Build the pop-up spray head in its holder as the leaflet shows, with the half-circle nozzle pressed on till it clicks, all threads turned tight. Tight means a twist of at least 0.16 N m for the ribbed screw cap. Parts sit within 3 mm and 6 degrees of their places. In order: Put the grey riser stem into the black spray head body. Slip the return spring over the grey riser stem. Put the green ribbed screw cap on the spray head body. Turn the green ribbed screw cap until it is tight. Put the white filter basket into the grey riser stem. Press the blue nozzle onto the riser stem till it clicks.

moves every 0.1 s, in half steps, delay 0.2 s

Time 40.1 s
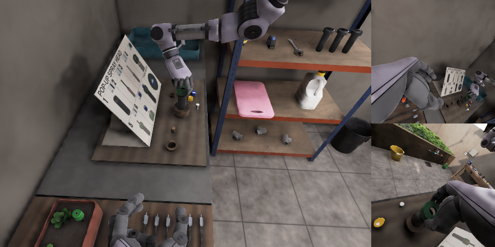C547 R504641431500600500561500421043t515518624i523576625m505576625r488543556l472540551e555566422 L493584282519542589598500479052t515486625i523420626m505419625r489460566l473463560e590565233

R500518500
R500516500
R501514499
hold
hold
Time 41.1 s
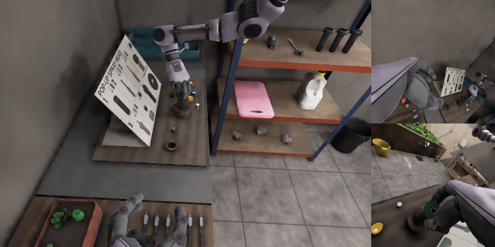C547 R503644431500600500531500405043t515518624i523576625m505576625r488543556l472540551e561566427 L493584282519542589598500479052t515486625i523420626m505419625r489460566l473463560e589565233

R504514499500620500500
R506516497500620500500
R506516497500620500500
R504516499500612503500
R506514497500606503500
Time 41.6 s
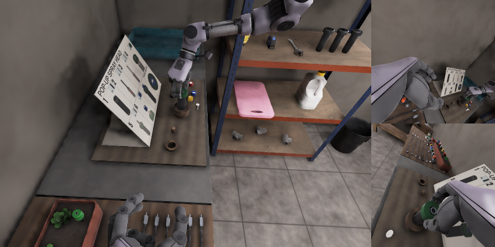C547 R503644430501600500432501426043t515518624i523575625m505576625r488543556l472540551e590564436 L493584282519542589598500479052t515486625i523420626m505419625r489460566l473463560e589565233

R506514497500602500500
R504516499500600500500
R504514499500598500500
R504514496501602499500
R503516497501604499500
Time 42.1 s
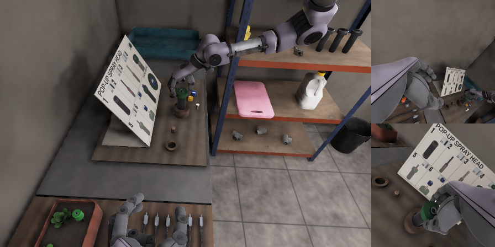C547 R503645430500600499400500510043t515517624i523575625m505575625r488543556l472540551e603571419 L493584282519542589598500479052t515486625i523420626m505419625r489460566l473463560e590565233

R503516497501612499500
R504514499501616499500
R504514499501618499500
R504516499501618499500
R503514500501622499500
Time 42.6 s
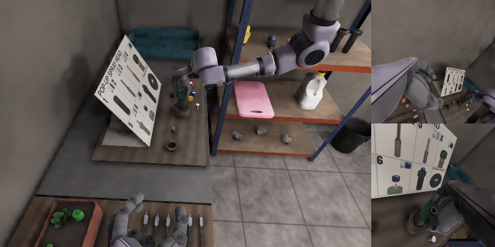C547 R502645430500600499454501589043t514517624i523575625m505575625r488543556l472540551e593577399 L493584282519542589598500479052t515486625i523420626m505419625r489460566l473463560e590565233

R504514499500620497500
R504514499500620497500
R504514499500618497500
R504514499500602497500
R503512497499580499500
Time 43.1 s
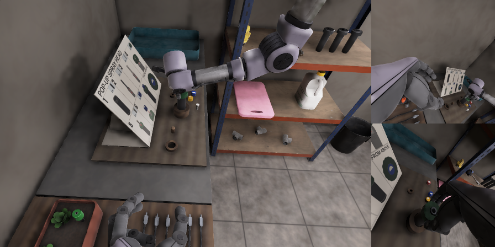C547 R502645431499600500558500582043t513517624i523574625m505575625r488543556l472540551e566576395 L493584282519542589598500479052t515486625i523420626m505419625r489460566l473463560e590565233

R504512496499550499500
hold
hold
hold
R503506497t505535490i499483497m500483495
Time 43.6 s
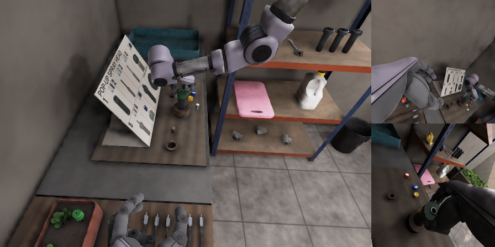C547 R503645431500600501584500555043t513517624i523574625m505575625r488543556l472540551e556573397 L493584282519542589598500479052t515486625i523420626m505419625r489460566l473463560e590565233

R503500497t502514498i499493499m500493499
R503498497t500499500i500500499m500499500
R503496500i500500499m500500499
R500496500500498500500i500501500m500501500
R500496500500490500500t500501500m500501500
R500498500499470501500t500499499i500502500m500502500
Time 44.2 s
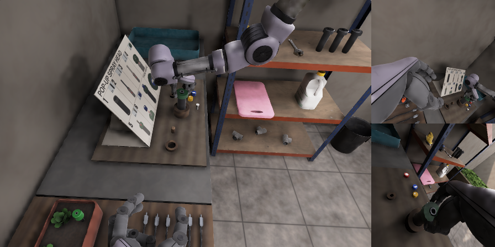C547 R503644430500600500584500555048t513514624i523576624m505577625r488543556l472540551e557573397 L493584281519542589598500479052t515486625i523420626m505419625r489460566l473463560e590565233

R500500500499448501500t500494500i501506501m500506500r500499502l500499502
R500502500500420500500t501491500i501510501m500509500r500498506l500499504
R500502500500398500500t502495500i501507500m500507500r500497507l500499504
R501502499501388501500t502499500i500502499m500502500r500498506l500499505
R501500499500384503500t501502500i500499500m500499500r500499504l500499504
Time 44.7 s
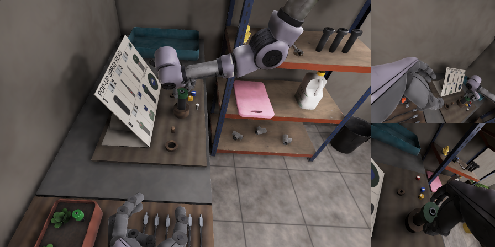C547 R503644430500600499549500587063t513507624i524585626m505585625r488541560l473539554e571577394 L493584281519542589598500479052t515486625i523420626m505419625r489460566l473463560e589565233

R501500499500384503500i500499500l500499503
R501500501500380503500
R500500500500382503500r500500501l500500501
R500498500499386501500
R500498500499388501500
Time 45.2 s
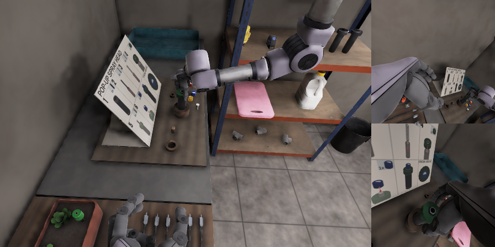C547 R503644430501600500447501585062t515508624i524585625m505585625r489540565l473538559e597577402 L493584281519542589598500479052t515486625i523420626m505419625r489460566l473463560e589565233

R500500500497390503500
R500500503497394503500
R500498503497398503500
R499496501499398501500
R500498500497398500500
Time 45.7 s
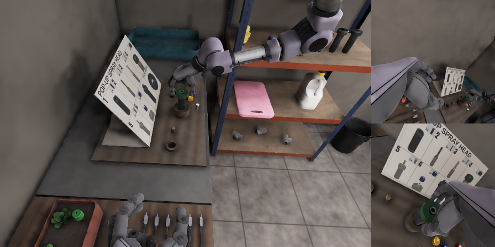C547 R503644430501600501400501501061t515508624i524585625m505585625r489540566l473538559e603569423 L493584281519542589598500479052t515486625i523420626m505419625r489460566l473463560e590565233

R499498499497396500500
R499498501497392500500
R499498499496384499500
R497496500496382499500
R499496499497384497500
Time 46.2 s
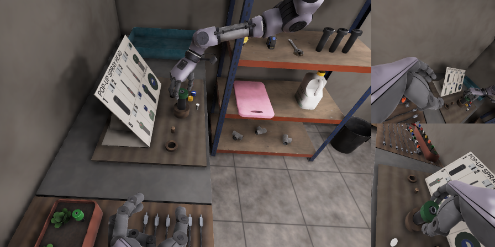C547 R504645430500600502443501418061t515508624i524585625m505585625r489540566l473538559e585564437 L493584282519542589598500479052t515486625i523420626m505419625r489460566l473463560e590565233

R499496499499382499500
R499496499499390499500
R500498500500408497500
R500498497500430497500
R500498497500462497500
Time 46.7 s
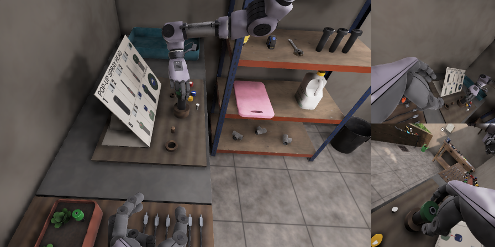C547 R503644431498600500541500409061t515508624i524585625m505585625r489540566l473538559e558566425 L493584282519542589598500479052t515486625i523420626m505419625r489460566l473463560e590565233

R500498500
hold
hold
Rt500503500i500497500m500498500
Rt500506500i499495500m500495500
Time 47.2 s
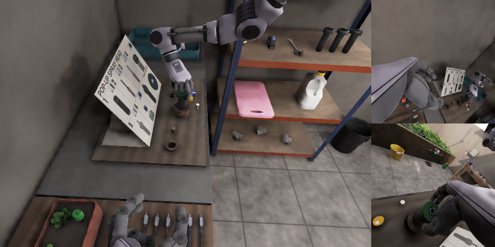C547 R503644430499600499562500421061t515508624i524585625m505585625r489540566l473538559e554566421 L493584282519542589598500479052t515486625i523420626m505419625r489460566l473463560e590565233

Ri500495500m500495500
Rt500505500i500495500m500495500
Rt500504500i500495500m500495500
Rt500504500i500495500m500495500
Rt500499500i500501500m500498500
Rt501512499i500496500m500496499r500500499
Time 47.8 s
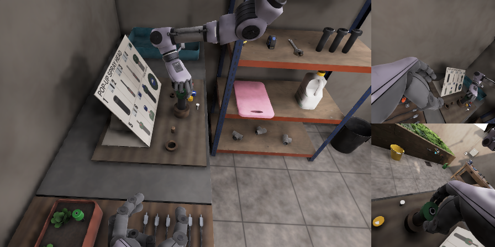C547 R503644430500600500561500421048t515515624i523577625m505578625r489540566l473538559e554566421 L493584282519542589598500479052t515486625i523420626m505419625r489460566l473463560e590565233

Rt502528494i499487498m500489497r500500497l500500498
Rt504541486i498479495m500481493
R500502500t504540486i498479495m500480493r500500497l500500497
R500510500500504500500t504541486i498476494m500477492r500500497
R500514500500514500500r500500497l500500498
